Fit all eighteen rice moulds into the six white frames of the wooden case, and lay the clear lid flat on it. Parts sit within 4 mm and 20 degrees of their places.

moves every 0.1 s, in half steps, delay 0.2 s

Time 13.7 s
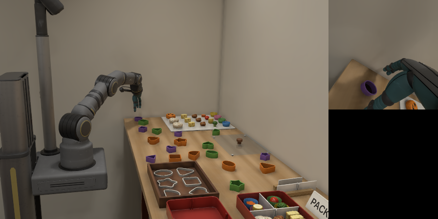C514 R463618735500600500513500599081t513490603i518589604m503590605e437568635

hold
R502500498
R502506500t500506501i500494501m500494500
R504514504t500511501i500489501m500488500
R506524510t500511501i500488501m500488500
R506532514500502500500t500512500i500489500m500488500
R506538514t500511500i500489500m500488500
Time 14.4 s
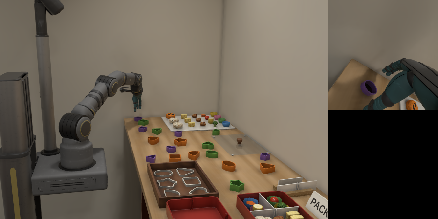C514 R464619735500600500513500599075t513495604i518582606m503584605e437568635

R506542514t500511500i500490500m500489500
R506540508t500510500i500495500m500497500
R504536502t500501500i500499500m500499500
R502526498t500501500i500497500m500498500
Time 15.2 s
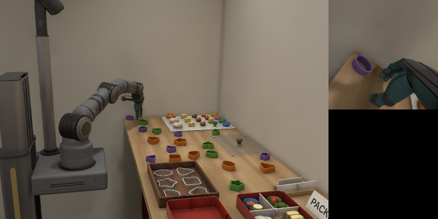C514 R465631739500600500514500599035t513516604i518562605m503565605e438577639

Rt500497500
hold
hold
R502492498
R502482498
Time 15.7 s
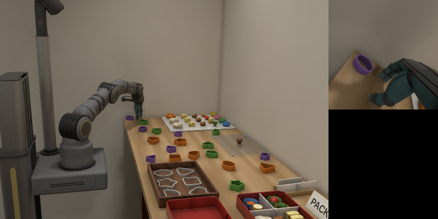C514 R465632739500600500514500599039t513514604i518565605m503565605e438577639

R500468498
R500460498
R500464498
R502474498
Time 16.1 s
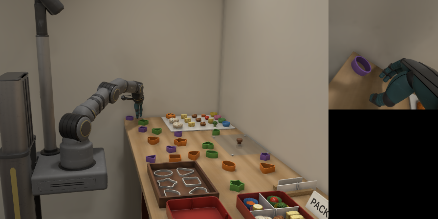C514 R465628739500600500514500599039t513514604i518565605m503565605e438576639

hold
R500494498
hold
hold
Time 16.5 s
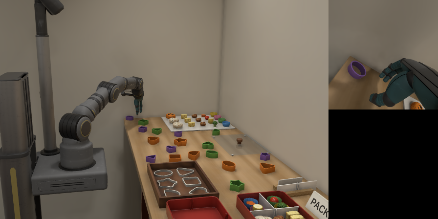C514 R465624739500600500514500599039t513514604i518565605m503565605e438576639

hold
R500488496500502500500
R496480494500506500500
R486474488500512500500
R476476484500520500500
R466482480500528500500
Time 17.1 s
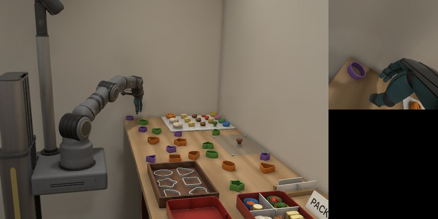C514 R465622739500600500515500599039t513514604i518565605m503565605e437574638

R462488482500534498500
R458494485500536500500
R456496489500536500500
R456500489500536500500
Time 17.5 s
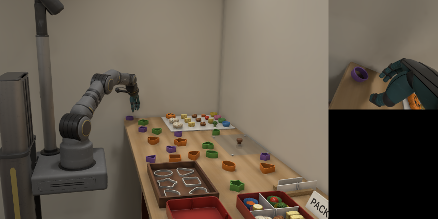C514 R459619736500600500531500595039t513514604i518565605m503565605e431565635

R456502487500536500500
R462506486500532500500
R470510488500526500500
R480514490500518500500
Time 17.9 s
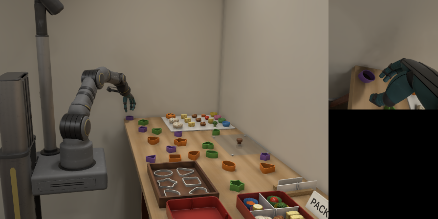C514 R451619734500600500552500585039t513514604i518565605m503565605e421561635

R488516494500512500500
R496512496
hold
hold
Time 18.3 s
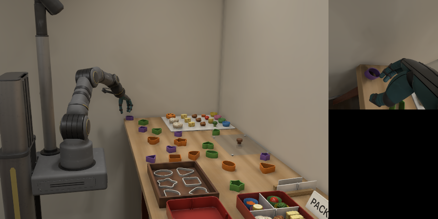C514 R446622732500600500563500578039t513514604i518565605m503565605e416560635

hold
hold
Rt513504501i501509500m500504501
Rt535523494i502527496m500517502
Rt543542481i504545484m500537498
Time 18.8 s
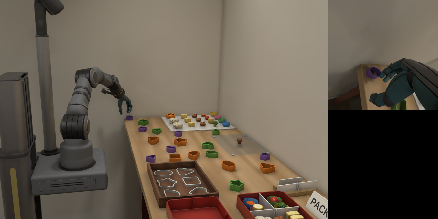C514 R446623732500600500564500577040t516514605i518567605m503566606e415560635

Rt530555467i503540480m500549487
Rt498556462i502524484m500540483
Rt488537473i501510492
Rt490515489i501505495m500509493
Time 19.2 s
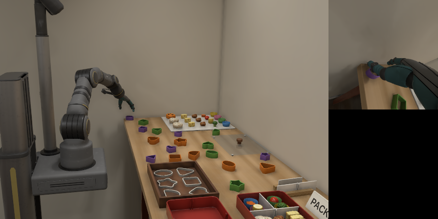C514 R446623732500600500564500577032t561570574i522614588m503616597e415560635

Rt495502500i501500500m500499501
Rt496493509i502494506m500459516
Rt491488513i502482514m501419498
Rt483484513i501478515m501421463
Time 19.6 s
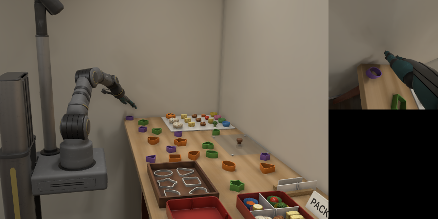C514 R446623732500600500564500577018t548584566i523616586m503613599e415560635

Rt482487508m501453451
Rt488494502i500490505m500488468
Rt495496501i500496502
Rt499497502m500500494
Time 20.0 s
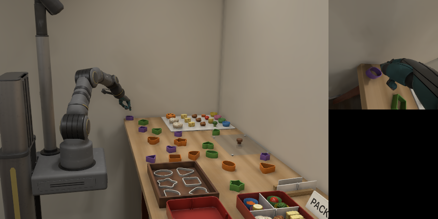C514 R446623732500600500564500577000t530569579i524595601m504534563e415560635

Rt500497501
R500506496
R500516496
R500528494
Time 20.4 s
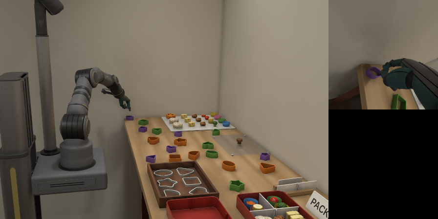C514 R446623732500600500564500577000t528566580i524592602m504533555e415560635

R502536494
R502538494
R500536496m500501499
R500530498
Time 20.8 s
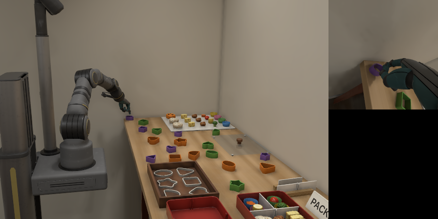C514 R446628732500600500564500577000t528565579i524592602m504533554e415561635

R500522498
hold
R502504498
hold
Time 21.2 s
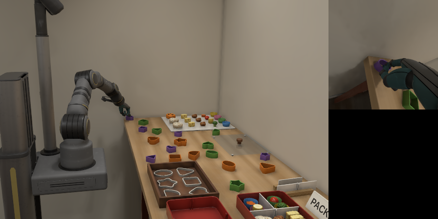C514 R446633731500600500564500577000t528565579i524592602m504534553e414562636

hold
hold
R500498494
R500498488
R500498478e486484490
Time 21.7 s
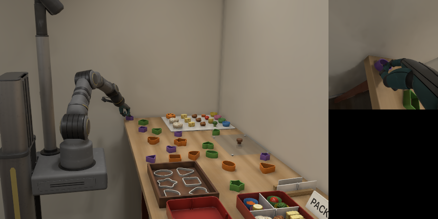C514 R446634731500600500564500577000t528565579i524592602m504534553e414562636

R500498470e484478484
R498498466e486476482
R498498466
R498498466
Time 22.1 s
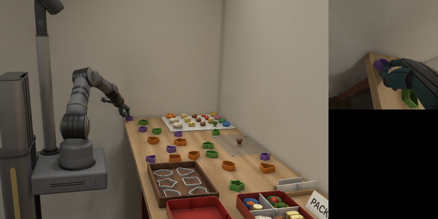C514 R446634727500600500564500577000t528565579i524592602m504534553e413560635

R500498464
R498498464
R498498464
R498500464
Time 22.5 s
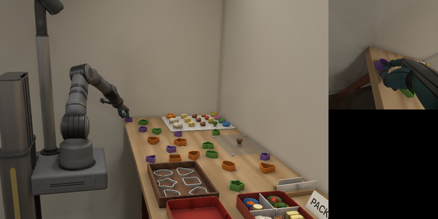C514 R445634721500600500564500577000t528565579i524592602m504534553e411555631

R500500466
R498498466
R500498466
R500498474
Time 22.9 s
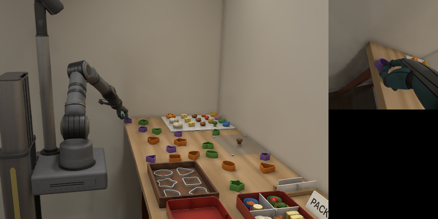C514 R445634715500600500564500577000t528565579i524592602m504534553e410551626

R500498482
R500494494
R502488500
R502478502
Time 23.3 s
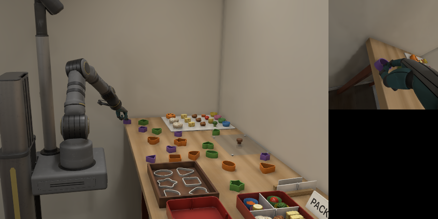C514 R444634711500600500564500577000t528565579i524592602m504534553e409549623

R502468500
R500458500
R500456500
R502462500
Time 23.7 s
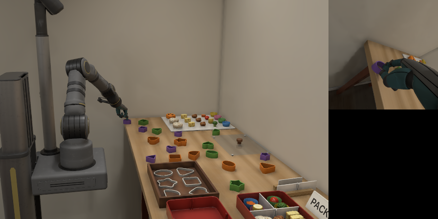C514 R444629711500600500564500577000t528565579i524592602m504534553e409548622

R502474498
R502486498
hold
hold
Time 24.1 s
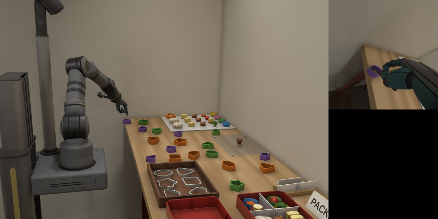C514 R444623711500600500564500577000t528565579i524592602m504534553e410546620

R502498498
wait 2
Rt499495507i499499501m500499504
Rt497477519i497499501m500499518
Rt492448526i495497501m500522544
Rt489436518i495497502m499550546
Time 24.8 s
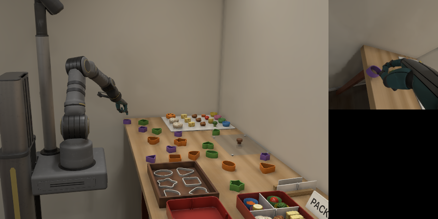C514 R444623711500600500564500577000t527559587i523592603m504532560e410546619

Rt488447505m499549530
Rt491468497m499533508
Rm500517500
hold
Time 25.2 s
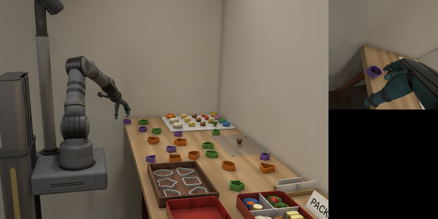C514 R444623711500600500564500577077t515495605i518589604m503581606e410546619

hold
hold
R504498502500496500500t500502501i500494501m500498500
R506500506500492500500t500508501i500488501m500492500
R508500514500486500500t500511501i500486501m500489500
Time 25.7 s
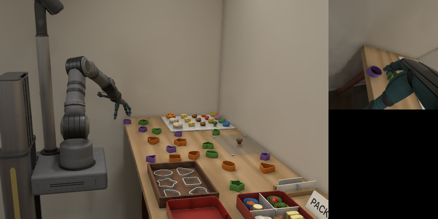C514 R444623711500600500564500577081t513490603i518589604m504589606e410546619

R510502520500478500500t500511501i500488500m500489500
R514502526500470500500t500509501i500489500m500489500
R516502530500466500500t500506499i500496500m500488500
R518502534500462500500t500503498i500495500m500490500
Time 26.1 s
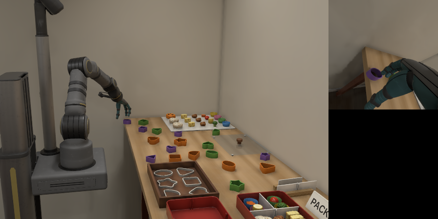C514 R445623714500600500557500582064t513499606i518574606m504579606e413546620

R518500534502462502500t500506499m500495500
R516500530502466502500t500499500i500499500
R514498524502474500500t500510500i500492499m500495499
R510498516502480500500t500502500i500499500m500499500
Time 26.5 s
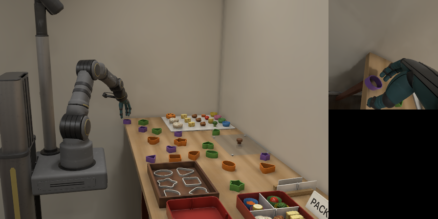C514 R448624720500600499537500593047t513507605i518567605m504567606e421549624

R506498510500486500500t500504500
Rt500502500
hold
hold
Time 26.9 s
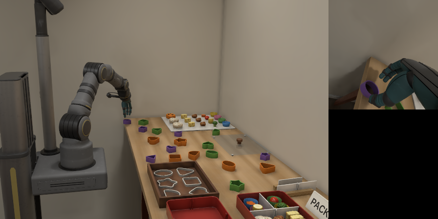C514 R450624724500600500523500597040t513511605i518564605m504565605e427552625

hold
R502510498
R502520498
R502530498
R502534500
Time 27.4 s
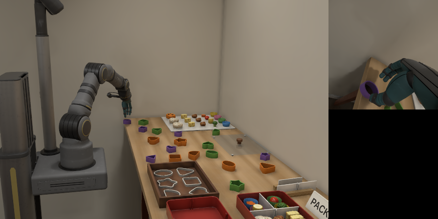C514 R450624724500600500522500598039t513513605i518565605m504565606e428552626

R500532500
R500524498
R500512498
R502504498
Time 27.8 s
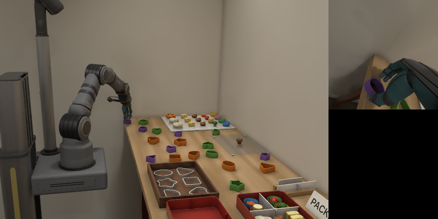C514 R450631724500600500522500598039t513514605i518565605m504565606e428554628

hold
hold
hold
Rt500506500i500495500m500494500
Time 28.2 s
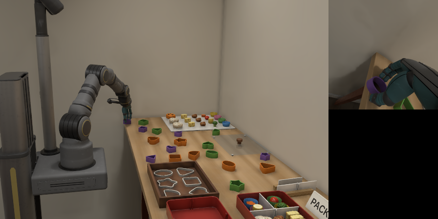C514 R450632724500600500522500598039t513514605i518565605m504565606e428555628

hold
Rt500506500i500494500m500494500
Rt500505500i500494500m500494500
Rt500505500i500494500m500494500
Rt500503499i500498499m500499499
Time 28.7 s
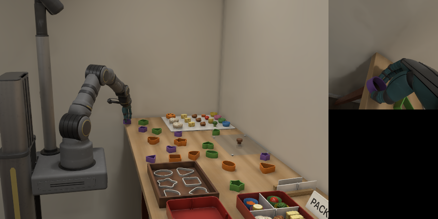C514 R450632724500600500522500598028t513519605i518560606m504559606e428555628

Rt500508498i500497499m500499499
hold
R500492498t501508498i500496499m500497499
R500480498
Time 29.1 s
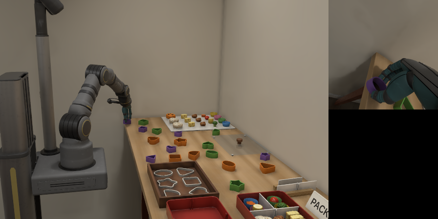C514 R450632724500600500522500598026t513520605i518558605m504559606e428555628

R502460496i499495499
R504438494
R510426474
R517424444502498502500
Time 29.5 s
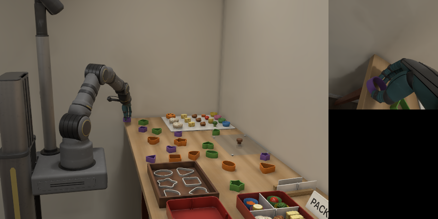C514 R450627724500600500522500598026t513520604i518558605m504558605e428554627

R527438412500494502500
R535460392500492500500
R539482382500492500500
R543494381500492500500
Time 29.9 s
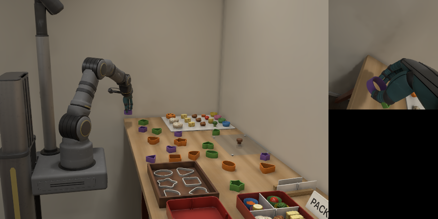C514 R453615713500600501520499598026t513520604i517558605m504558605e428546617

R549498383498492500500
R557500387498492500500
R565500391498490502500
R575500397500490502500
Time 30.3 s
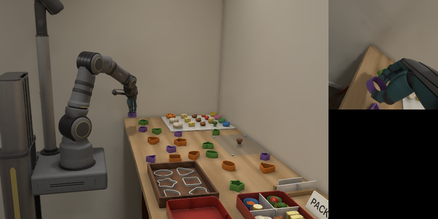C514 R463614689501600501515499599026t513520604i517558605m504558605e426538598

R581500401500492500500
R583500403500492500500
R581500401498492500500
R577500399498492500500
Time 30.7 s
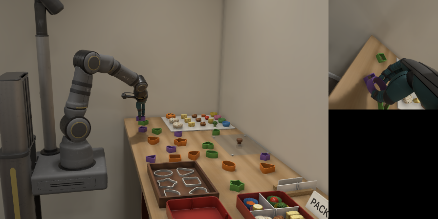C514 R475614673500600501510499600026t513520604i517558605m504558605e426537593

R571500395498494500500
R563500391500494500500
R555500387500494500500
R545500383500492500500t499507499i500495499
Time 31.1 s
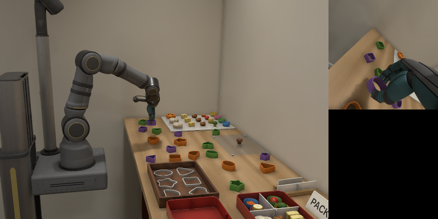C514 R489614651500600501505499600026t513520604i517558605m504558605e428537589

R535500380498492500500
R527500378498494500500
R519500376498494500500
R510498374500494500500
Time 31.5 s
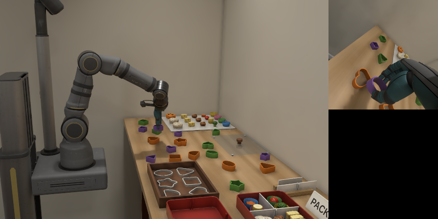C514 R496614632500600501500499600026t512520605i518558605m504558605e429537587

R502498374500492502500
R493500376500492502500
R489500376498492500500t502507499
R485500376498494500500
